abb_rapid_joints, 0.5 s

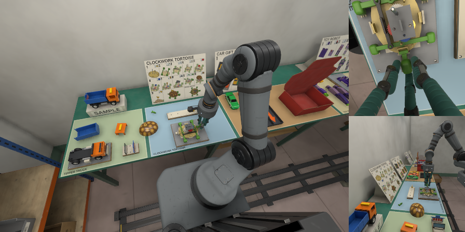R joints 69 -75 27 131 -7 25 59, 397 -115 62, 0 0 -100, 85 52 0, 26. Torso joints 744. Base. Head -13 54. Camera 11 152 768, 57 -14 -81, -23 -97 0
MoveAbsJ [68.6,-75.0,27.0,131.3,-6.6,24.8,59.1], vmax, fine, tool0;
g_MoveTo 26.0;
Set_torso [744.0];
Set_base [0.0,0.0,0.0];
Set_head [-13.5,54.4];

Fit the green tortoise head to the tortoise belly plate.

MoveAbsJ [68.8,-75.3,28.2,131.6,-6.2,23.2,59.6], vmax, fine, tool0;
g_MoveTo 16.7;
Set_base [0.0,0.1,0.0];
